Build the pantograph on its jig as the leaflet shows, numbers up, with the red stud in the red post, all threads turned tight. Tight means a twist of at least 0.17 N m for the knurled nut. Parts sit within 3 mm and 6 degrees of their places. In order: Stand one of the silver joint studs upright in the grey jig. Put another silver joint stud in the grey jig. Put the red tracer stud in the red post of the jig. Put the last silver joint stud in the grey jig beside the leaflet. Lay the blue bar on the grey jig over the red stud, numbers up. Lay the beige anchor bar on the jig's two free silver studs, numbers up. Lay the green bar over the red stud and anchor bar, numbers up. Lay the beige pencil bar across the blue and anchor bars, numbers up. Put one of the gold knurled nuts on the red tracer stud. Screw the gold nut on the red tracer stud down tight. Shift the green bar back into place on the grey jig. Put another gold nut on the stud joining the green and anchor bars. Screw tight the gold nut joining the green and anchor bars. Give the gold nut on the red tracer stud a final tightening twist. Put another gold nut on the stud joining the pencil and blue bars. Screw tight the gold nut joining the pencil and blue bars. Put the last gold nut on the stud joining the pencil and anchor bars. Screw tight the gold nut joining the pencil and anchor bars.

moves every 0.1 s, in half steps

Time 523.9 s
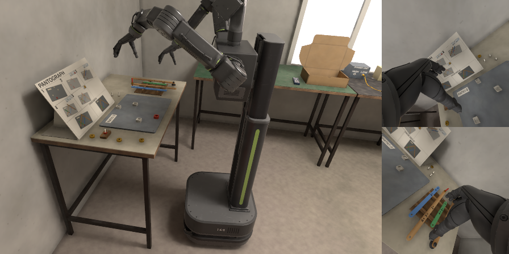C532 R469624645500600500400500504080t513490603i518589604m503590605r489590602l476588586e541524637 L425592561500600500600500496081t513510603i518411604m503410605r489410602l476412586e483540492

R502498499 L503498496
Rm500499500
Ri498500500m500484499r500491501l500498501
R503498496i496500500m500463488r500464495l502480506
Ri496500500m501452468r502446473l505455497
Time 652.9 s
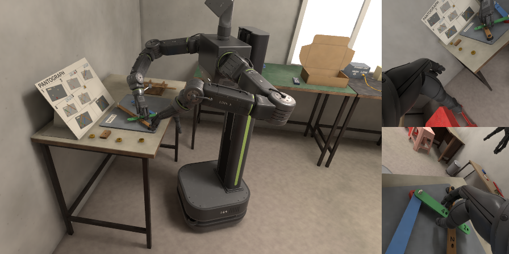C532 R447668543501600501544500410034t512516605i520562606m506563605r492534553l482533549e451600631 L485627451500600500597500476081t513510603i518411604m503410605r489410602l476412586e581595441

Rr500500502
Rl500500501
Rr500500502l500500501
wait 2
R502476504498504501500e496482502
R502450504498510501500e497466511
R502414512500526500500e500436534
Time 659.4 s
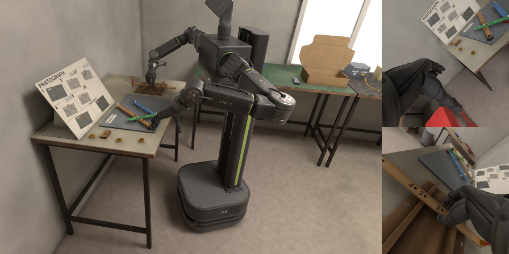C532 R444667651500600500486500401016t513524604i520553605m505553605r492534552l483533547e508588688 L485627451500600500597500476081t513510603i518411604m503410605r489410602l476412586e581594440

R502462499r500500498l500500498
R502444499
R502428499t500508498m500496499r500500498l500500498
R503418501e530500504
R501420502e527504504
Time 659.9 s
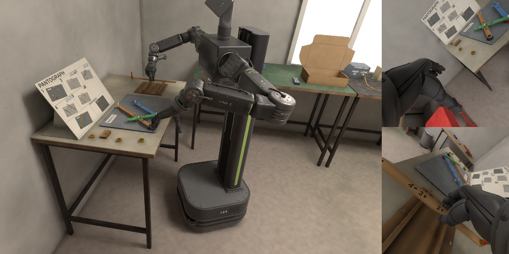C532 R445654651500600500486500401016t512524604i520553606m505553605r492534549l482533545e513587689 L485627451500600500597500476081t513510603i518411604m503410605r489410602l476412586e581594440

R503434501r499501499l500501499
R503456501
R502476499
hold
R500496500r500501499l500501499
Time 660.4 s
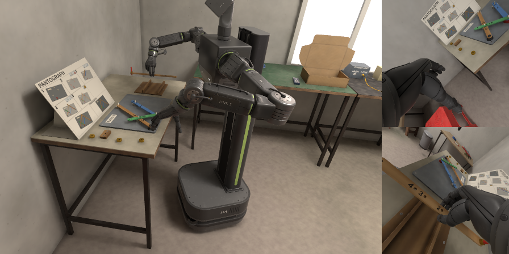C532 R445647651500600500486500401016t512524604i520553606m505553605r491535548l482534544e515587689 L485627451500600500597500476081t513510603i518411604m503410605r489410602l476412586e581595440

hold
hold
R503498501
R503490501e500490500 L503490501e500492500
R502474499e500476500 L502474499e500476500
R502456499e500460500 L502456499e500460500
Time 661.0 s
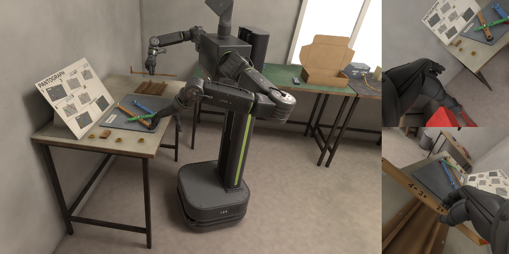C532 R444645651500600500486500401016t512524604i520553606m505553605r491536548l482535543e515586689 L485626451500600500597500476081t513510603i518411604m503410605r489410602l476412586e581593440

R502440499e502448499 L502440499e497448499
R503434501e503444501 L503436501e500444500
R503434501e503442501 L503434501e500444500
R503438501e500442500 L503438501e500442500
R503442501e500442500 L503442501e500442500
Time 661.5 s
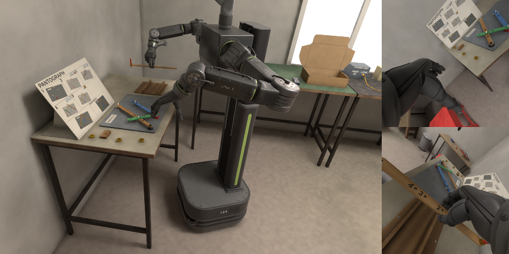C532 R445632651500600500486500401016t512524604i520553606m505553605r491536548l482535543e516575689 L485612451500600500597500476081t513510603i518411604m503410605r489410602l476412586e580582440

R502448499e500444500 L503448501e500444500
R502460499e497448499 L503460501e501450502
hold
L500490500
hold
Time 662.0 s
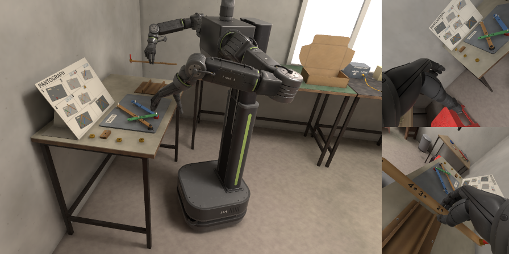C532 R445626651500600500486500401016t512524604i520553606m505553605r491536548l482535543e515566689 L485606451500600500597500476081t513510603i518411604m503410605r489410602l476412586e581574441

hold
hold
hold
B500501500
B500507499
B501516497
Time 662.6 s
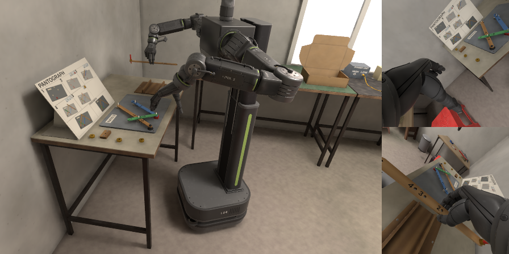C532 R445626650500600500486500401016t512524604i520553606m505553605r491536548l482535543e516566688 L485606451500600500597500476081t513510603i518411604m503410605r489410602l476412586e581574439

B502526494
B503535492
B503544491
B504551489
R502498499 B504557488
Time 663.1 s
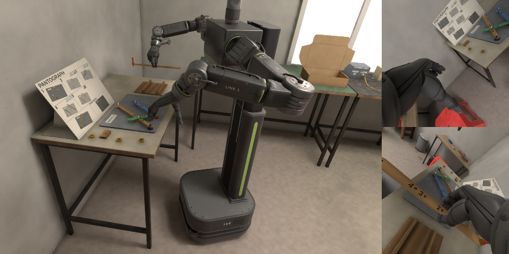C532 R452626630500600500482500402016t512524604i520553606m505553605r491536548l482535543e523566669 L486606429500600500596500472081t513510603i518411604m503410605r489410602l476412586e581574419

B504562487
R502498499 B505565486
B505567485
Rt499508498m500495498 B505567486
B505565486
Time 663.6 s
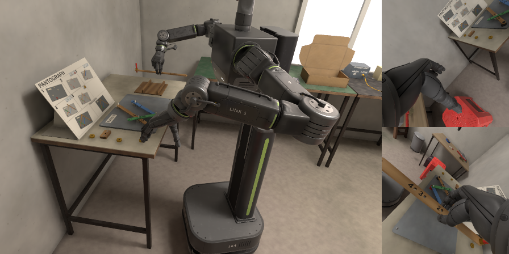C532 R463625600500600500477500403016t511524604i520553606m505553605r491536548l482535543e536566636 L485606397500600500594500467081t513510603i518411604m503410605r489410602l476412586e579574382

B505562487
B504558488
B504551489
B503544490
B503536492
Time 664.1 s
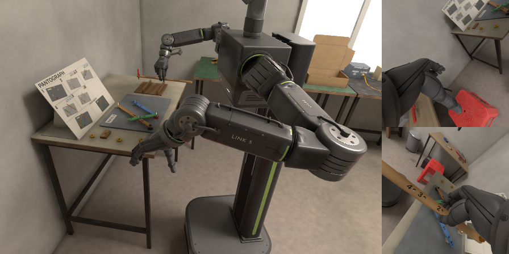C532 R470625576500600501473501404016t511524604i520552605m505553605r491536548l482535543e544566607 L483607372500600500593500463081t513510603i518411604m503410605r489410602l476412586e577574352

B502527494
Rt502508498i500496499 B501518496
hold
hold
L503496505
